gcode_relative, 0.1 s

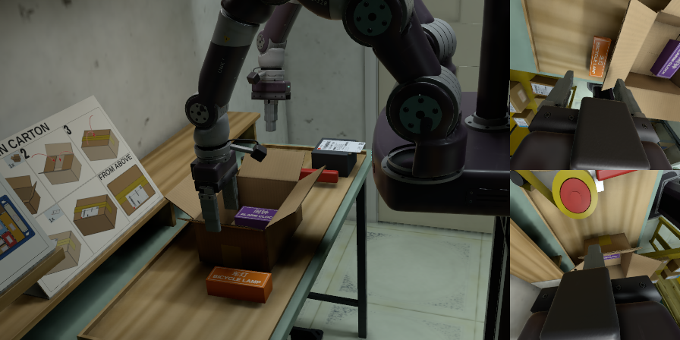R 452 -320 212, 2 26 -97, -99 11 1, 0. L 436 149 206, -1 -1 -100, -10 -100 1, 77. Base. Camera 69 1061 740, 28 -87 -41, -96 -26 -9

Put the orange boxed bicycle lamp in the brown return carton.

T1 G91 G1 X-0.2 Y0.5 Z0.2
T2 G91 G1 X0.2 Y13.4 Z-11.8 A0.3 B0.4 C0.3 S77.2
